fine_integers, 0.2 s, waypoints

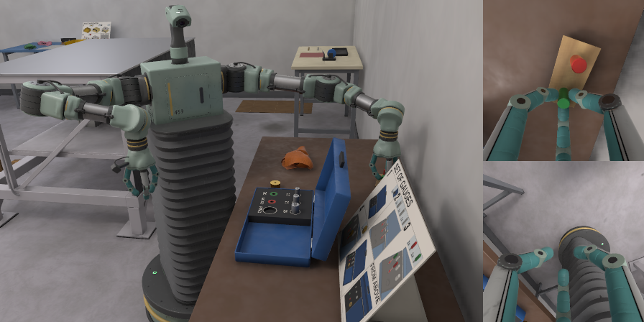R 398 -247 134, 0 -1 -100, -100 0 0, 35, tips 0 -26 146, 23 13 147, -22 13 147. L 538 581 57, 0 0 -100, -2 100 0, 18, tips 0 17 146, 14 -8 146, -14 -8 146. Base. Camera 1591 -391 735, -85 34 -40, 39 92 -4
39791,-24690,13364,22222,-22156,61,3531,0,-2554,14632,2275,1251,14690,-2218,1251,14676,53806,58141,5675,-387,31391,-44,1757,0,1741,14598,1445,-840,14607,-1409,-804,14623,0,0,0

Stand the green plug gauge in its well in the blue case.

39769,-24687,13368,22223,-22156,62,3526,0,-2564,14631,2275,1262,14696,-2204,1252,14681,53809,58142,5669,-387,31396,-42,0,0,1241,14398,745,-441,14307,-709,-404,14324,-4,12,-5
